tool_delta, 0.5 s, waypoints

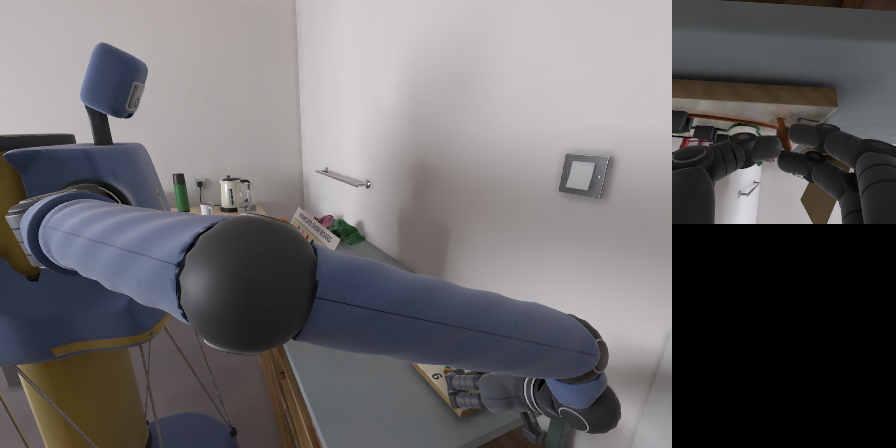R 264 523 553, -31 57 76, -93 0 -38, 0, tips 0 -14 159, 15 13 161, -15 5 159. Base. Camera 566, 0 29 96, 100 1 0

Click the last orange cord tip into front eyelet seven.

R506498494500507500499t500502499i500495498m500498500 B500500500
